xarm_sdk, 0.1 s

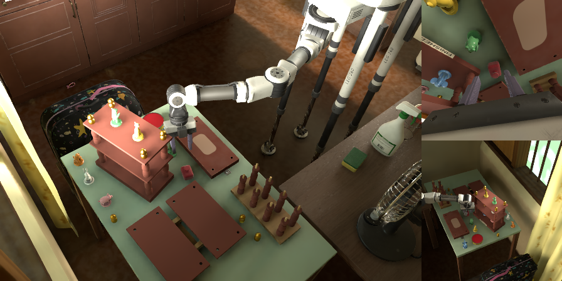R 937 61 107, 9 28 -95, -96 28 0, 52. Base. Camera 1393 803 1276, -38 -48 -79, -82 57 5
arm.set_servo_cartesian([937.1, 60.5, 107.2, -179.7, 17.3, -105.9])
arm.set_gripper_position(400)
base.move(0.0, 0.0, 0.0)

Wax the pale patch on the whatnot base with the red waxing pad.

arm.set_servo_cartesian([937.0, 62.4, 104.6, -179.7, 17.2, -106.0])
